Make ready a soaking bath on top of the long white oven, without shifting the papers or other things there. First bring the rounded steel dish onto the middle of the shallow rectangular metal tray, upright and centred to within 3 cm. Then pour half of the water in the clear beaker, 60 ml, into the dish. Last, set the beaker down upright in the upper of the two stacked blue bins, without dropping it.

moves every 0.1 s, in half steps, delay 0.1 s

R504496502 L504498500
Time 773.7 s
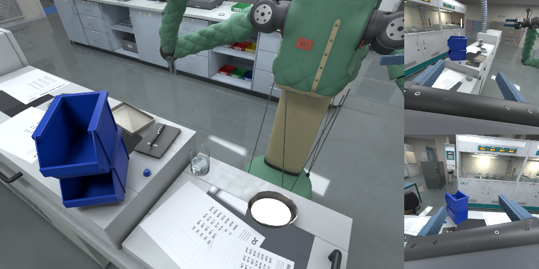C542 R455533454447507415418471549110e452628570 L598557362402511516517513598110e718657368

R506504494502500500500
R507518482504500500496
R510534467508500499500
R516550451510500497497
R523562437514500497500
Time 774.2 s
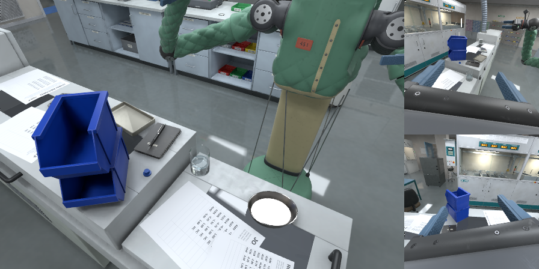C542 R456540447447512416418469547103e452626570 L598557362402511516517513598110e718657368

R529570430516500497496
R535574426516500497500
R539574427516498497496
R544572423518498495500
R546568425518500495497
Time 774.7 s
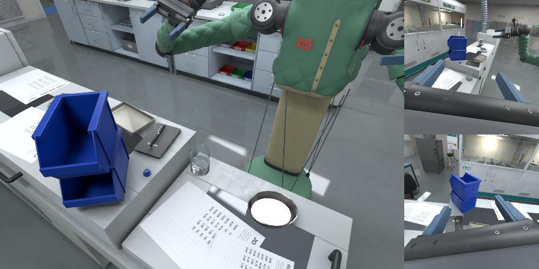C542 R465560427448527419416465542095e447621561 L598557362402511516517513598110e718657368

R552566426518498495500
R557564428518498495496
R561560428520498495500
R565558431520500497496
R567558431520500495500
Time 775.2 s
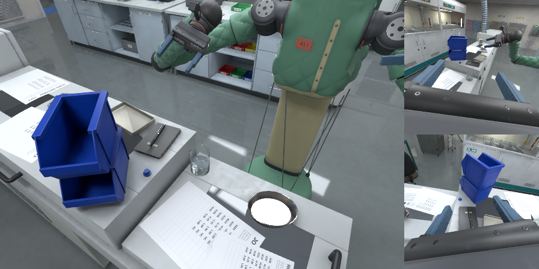C542 R479578407449542425415461536084e447629530 L599557361402511516517513598110e718657368

R571556431518500495496e513512385
R571552433518498495500e499470406
R573550435520498495496e488440415
R577550437520500495500e488428413
R579548440520500495495e497426406
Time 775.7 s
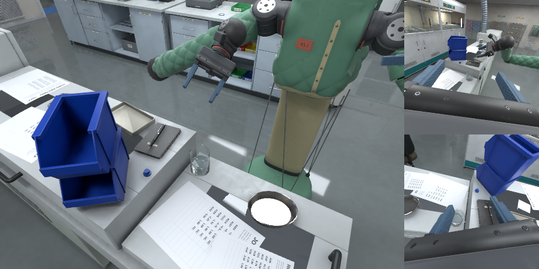C542 R498593389451556434414458528076e446620503 L599557361402511516517513598110e718657368

R581546440521498493500e503422404
R583546440521498493496e509420400
R580544444521500493500e515420401
R584542446523500494496e521418399
R586540448523498494500e532410398
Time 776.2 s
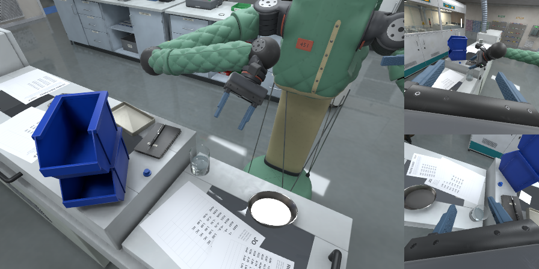C542 R520606372453570446412457520063e449598477 L599557361402511516517513598110e718657368

R586538448523498494495e539412401
R586540448523498494500e550410399
R586540452523500494494e557426402 Le494504500
R588542454525500492500e565448401
R588542454527498492494e573458403 Le490506493
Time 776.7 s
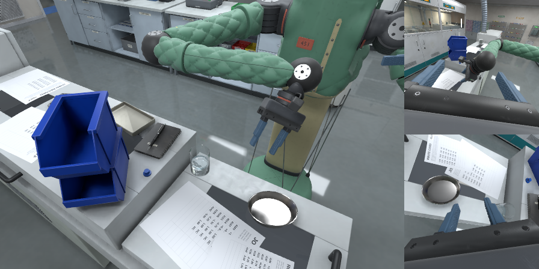C542 R543618358457582462410458511052e463576450 L599558361402511516517513598110e718657368

R588542454529498492500e579468406 Le494502500
R585548460531500492492e585472410
R583554464533500492500e582496418
R575554467535500493497e586516422
R558560472531500492500e571526439
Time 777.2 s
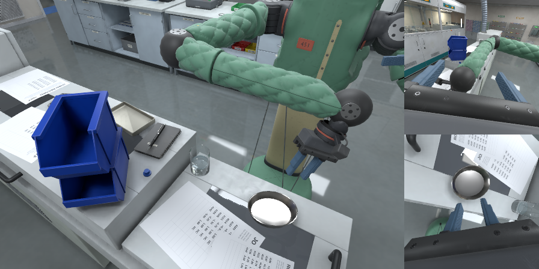C542 R565632346463592489407462499035e484571428 L599557361402511516517513598110e718656368

R538564479521498493500e553534458 Le496506500
R517554489510498495500
R502548498504500498500
R496520500 L498492506
R498510502
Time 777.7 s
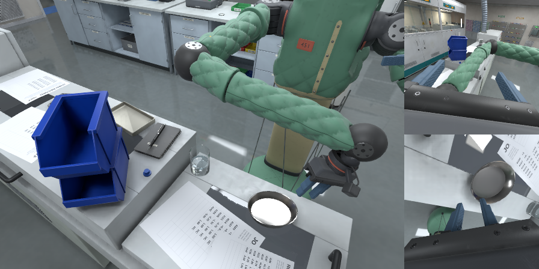C542 R570646343465594499406465495035e491577422 L599557361402511516517513598110e718656368

R500500502
hold
L500498502
hold
R498496504
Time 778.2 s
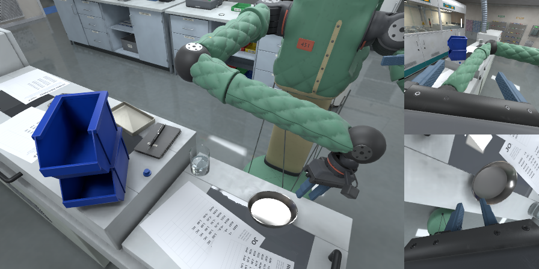C542 R570646342465594498406465495035e491577422 L599557361402511516517513598110e718656368

R498494506
R498494506
hold
R500496504
hold
R500498502 L500496504
R494504494500506500500
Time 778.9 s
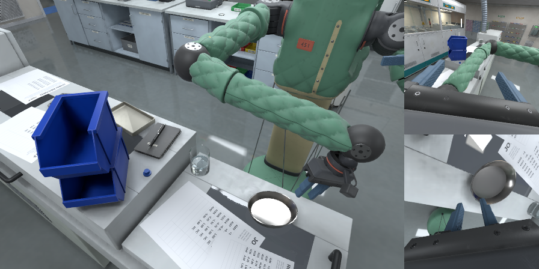C542 R569646343465594498406465495035e491577423 L599557361402511516517513598110e718656368

R487512485500512498500
R481528483500510498500
R479540488500506500500
R480544497
R484540503
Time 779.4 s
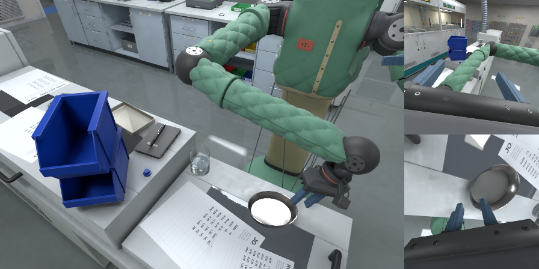C542 R566653339466594501406466501035e491582422 L599557361402511516517513598110e718656368

R490526503
R494512504
hold
hold
R500496502498500500465
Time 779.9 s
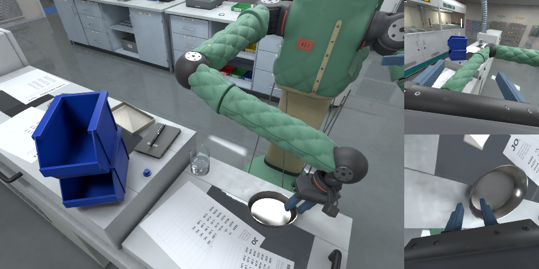C542 R564658339466594501406466501035e490584423 L599557361402511516517513598110e718656368

hold
R500498502500500500500
hold
R500494504
R500478504
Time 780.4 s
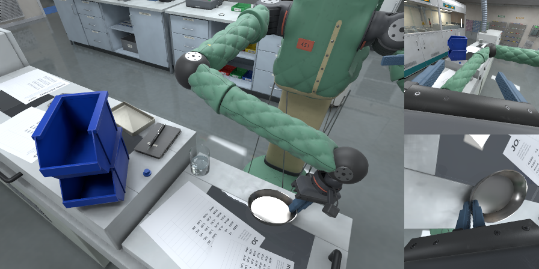C542 R564658339466594501406466501006e490584423 L599557361402511516517513598110e718656368

R500456502
R500436502
R500424504
R500436504
R498450504
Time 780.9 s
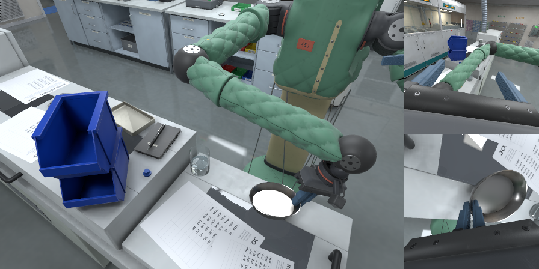C542 R564645339466594500406466501006e489576424 L599557361402511516517513598110e718656368

R498474504
hold
hold
hold
hold
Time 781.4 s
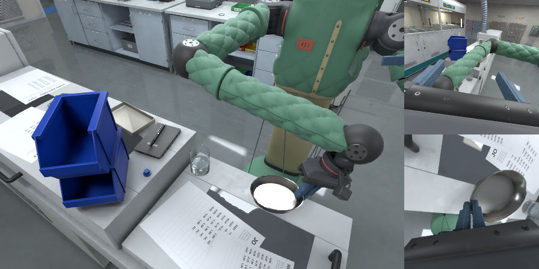C542 R563641339466594501406466501006e489575424 L599557361402511516517513598110e718656368

hold
R502496504
hold
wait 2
R493478508500502500500
R483456513500504500500e498456504
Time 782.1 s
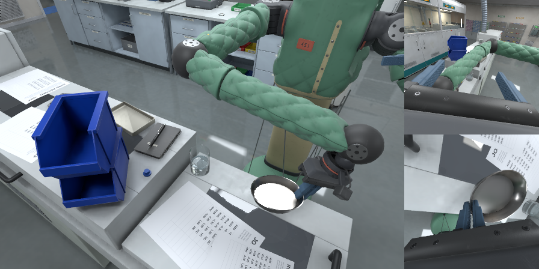C542 R564641339466594501406466502006e489574424 L599557361402511516517513598110e718656368

R472432520500506500500e489426513
R462416527500508500500e480438521
R449410534500510500500e471426534
R437422541500512500500e469422542
R426432547500512500500e460444549
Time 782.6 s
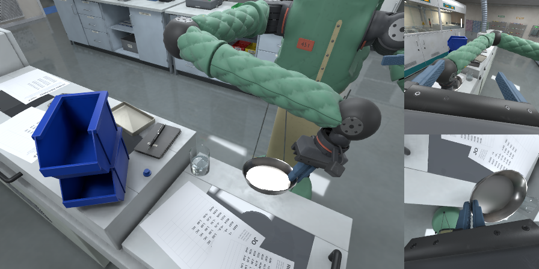C542 R554622345466594503406466508006e481553433 L599557361402511516517513598110e718656368

R416444552502512500500e450472556
R410464558502510500500e443488564
R407478559500510502500
R403490561500510502500
R407494561500510500500
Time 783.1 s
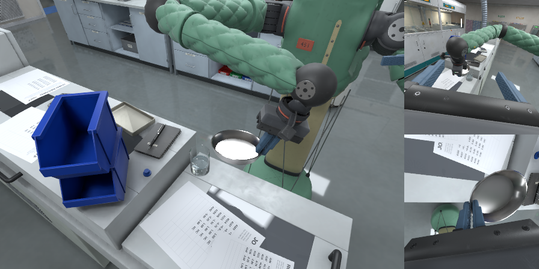C542 R531612359467594506408466518006e464548453 L599557361402511516517513598110e718656368

R407496561502510500500
R405496559502510502500
R403496561500510502500
R405496559500510500500e460508575
R403498561500510500500e462508579
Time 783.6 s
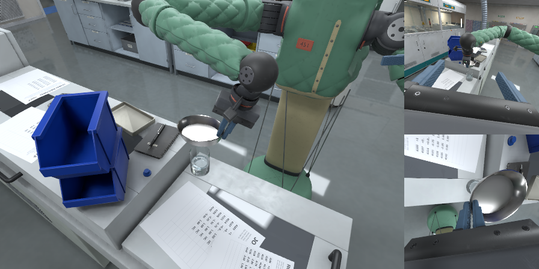C542 R505612375467594509410466526006e451549476 L599557361402511516517513598110e719657368

R405496559500510500500e466512576
R405498561500510500500e470514574
R405498561502510500500e472514576
R405498561502510502500e477514572
R405496559500510502500e481512571
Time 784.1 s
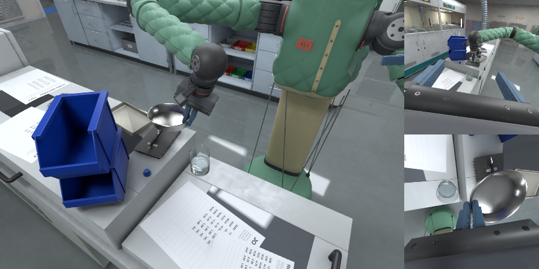C542 R480612390469594513412466534006e442552500 L599557361402511516517513598110e719657368

R407496559500510502500
R407498559500510500500
R407506559500510500500
R412514558500512500500
R426518549500508502500e495512544
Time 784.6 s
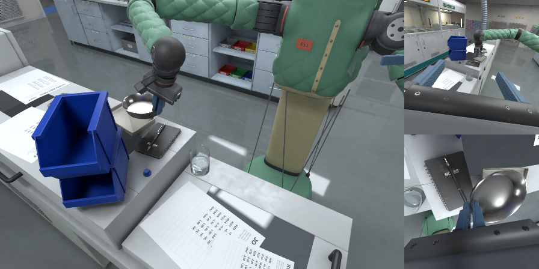C542 R455613406470594515416467542006e438556521 L599557362402511516517513598110e719657368

R437524539500506502500
R447530532
R458536529
R470532522
R481526515
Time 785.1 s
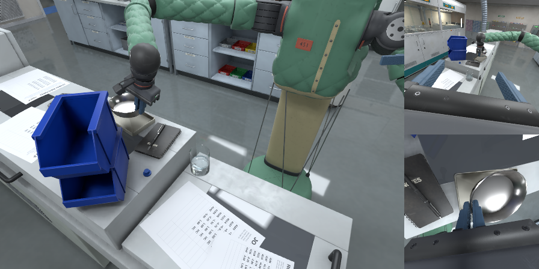C542 R439622415470594516418466546006e437561532 L599557362402511516517513598110e718657368

R493512508
R500500502
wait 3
R502496502
R504496500
hold
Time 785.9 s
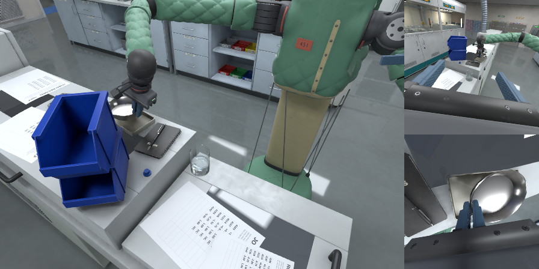C542 R437625416470594516418466545006e437562533 L599557362402511516517513598110e719657368

hold
hold
R504498500
R504502500502502500500
R504506500
R504508498
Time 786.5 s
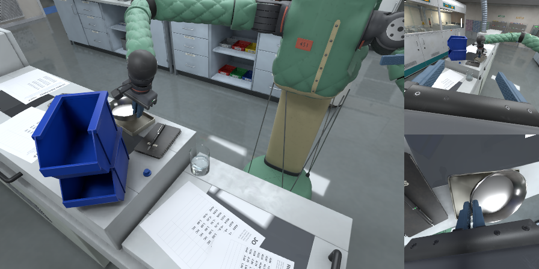C542 R438626416471594517418466546006e437562531 L599557362402511516517513598110e719657368

R504506498
R504506500
R504506500
R504508500
R502508500
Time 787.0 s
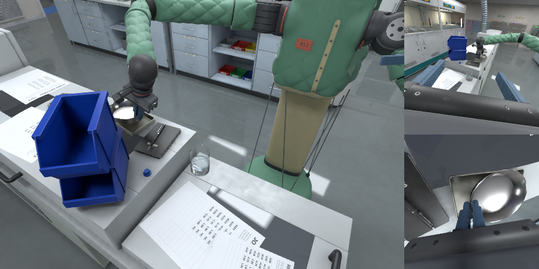C542 R438629415471594517418466546006e437563531 L599557362402511516517513598110e719657368

R502508502
R502506502
R502506502
R504506502
R504508502
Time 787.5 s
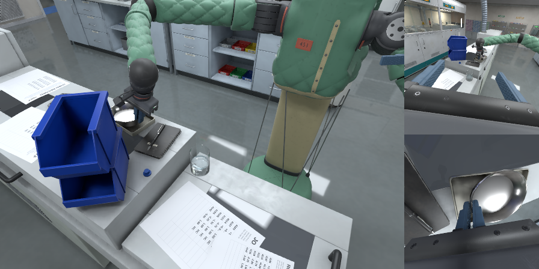C542 R438632415471594517418466546006e436564531 L599557362402511516517513598110e719657368

R502508500
R502508500
R504494502
R502494502
hold
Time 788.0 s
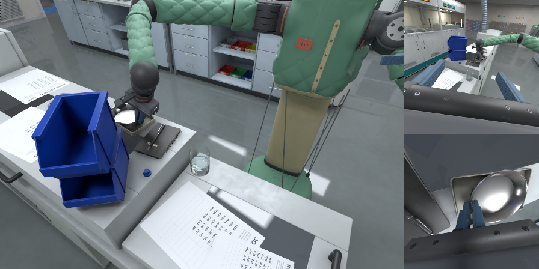C542 R438633415470594517418466546006e436564530 L599557362402511516517513598110e718657368

hold
hold
hold
R504496502500500500510
hold
hold
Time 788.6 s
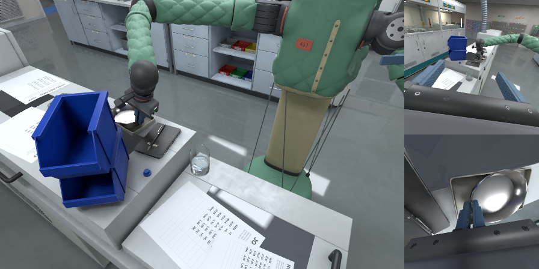C542 R438633415471594517418466546012e436565531 L599557362402511516517513598110e719657368

R502496500
R504490498
R510472497
R514452495498502502510
R516436495494510502500
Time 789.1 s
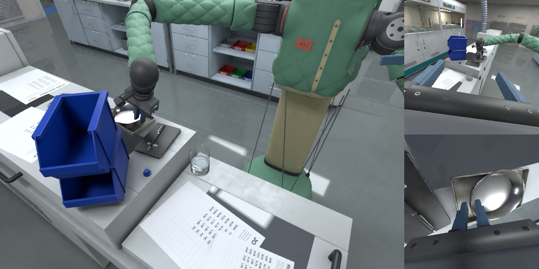C542 R440628414470594517418466547026e437563530 L598557362402511516517513598110e719657368

R521430491488520503511
R531434486484526503500
R550450478482530503510e502484472
R571474467482530503500e503484454
R583492460484530505510
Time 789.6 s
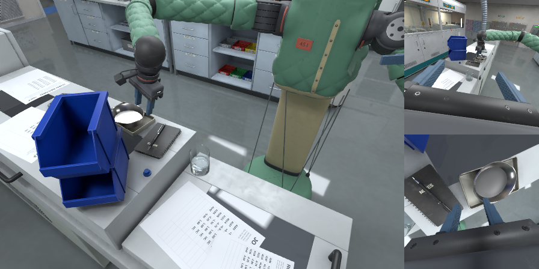C542 R450615409471595510432472568047e437559527 L599557362402511516517513598110e719657368

R593502459484530505500
R595504457482530503510
R595504457482530503500e507500428
R595504459482530503510e512496421
R595506459482530503500e514498419
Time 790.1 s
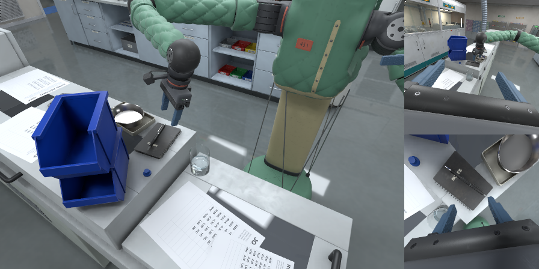C542 R474616397469595503456483588077e439558511 L599557361402511516517513598110e719657368

R593508459482528503510e516504417
R591508459482528503500e518508415
R581512462482528503507e520510419
R560522468484526503500e517510435
R540534477488520501500
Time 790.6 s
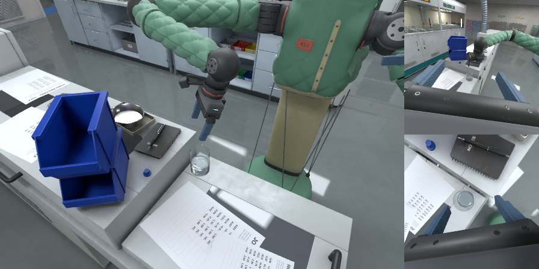C542 R496620386466594496481497598094e443558492 L599557361402511516517513598110e718657368

R519544485494510500500
R503548492
R494540498
R494526500
R496508500498500500500
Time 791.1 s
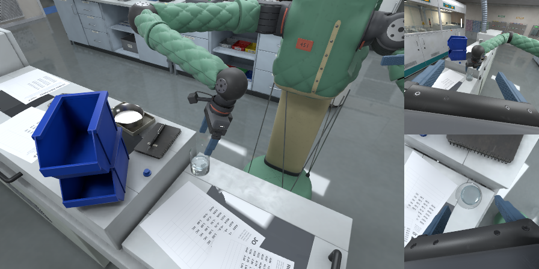C542 R498631383466594495485500599094e444564488 L599557361402511516517513598110e719657368

R500500502
hold
hold
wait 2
R496498504
hold
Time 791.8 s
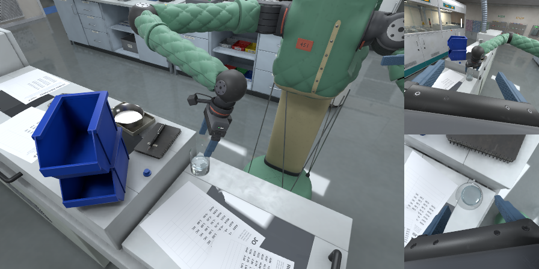C542 R498632383466594495485500599094e443564488 L599557361402511516517513598110e719657368

R498498504
R500498504
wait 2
R496510502
R492524499
R486538497
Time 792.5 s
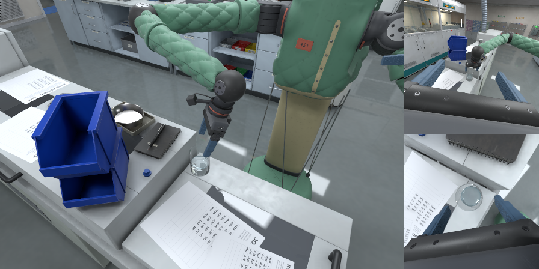C542 R497633383466594495485500599094e443565489 L599557361402511516517513598110e719657368

R484546497e503522488
R486542497
R490532499
R494522500
R496510502
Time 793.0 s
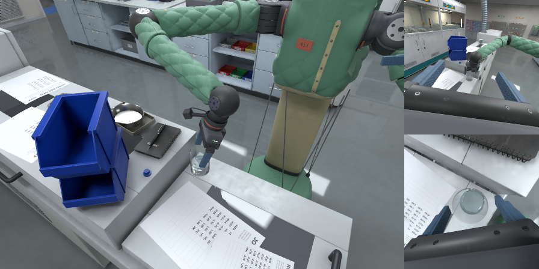C542 R494644382466594495485500599094e443570488 L599557361402511516517513598110e719657368

R498504502
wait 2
R500496502500500500460
R500496502500500500460
R500498502500500500460
hold
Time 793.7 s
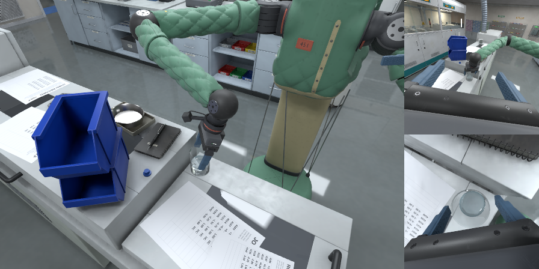C542 R493645381466594495485500599094e443570488 L599557361402511516517513598110e719657368

hold
R500496504
R500496504500500500460
R500498504500500500490
R500496502500500500490
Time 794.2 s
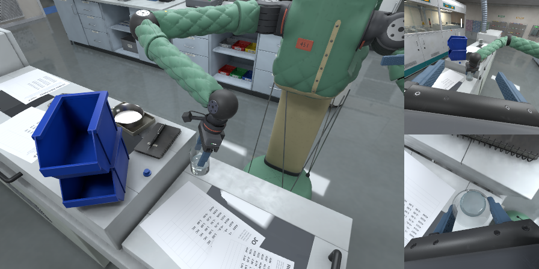C542 R493645382466594495485500599065e443570488 L599557361402511516517513598110e719657368

R500488502500500500490
R500478502
R500462504
R502448504
R502436502
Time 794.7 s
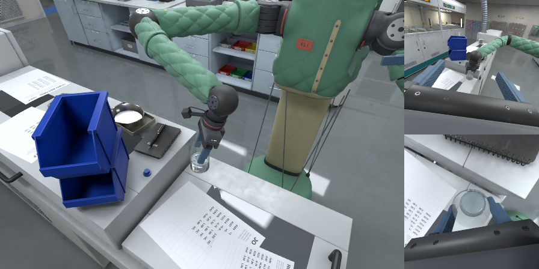C542 R493639382466594495485500599065e443568489 L599557361402511516517513598110e719657368

R500432502e504470494
R500434502e504472494
R500446502e504478494
R500462504
R500472502
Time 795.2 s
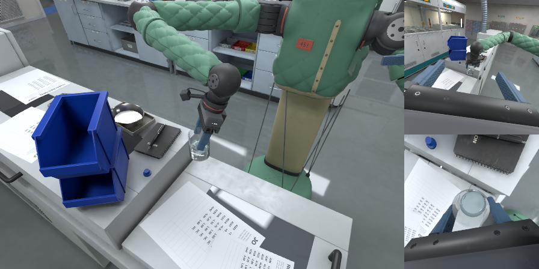C542 R493625382466594495485500599065e443560490 L599557361402511516517513598110e719657368

R500484502
hold
R500496504
hold
hold
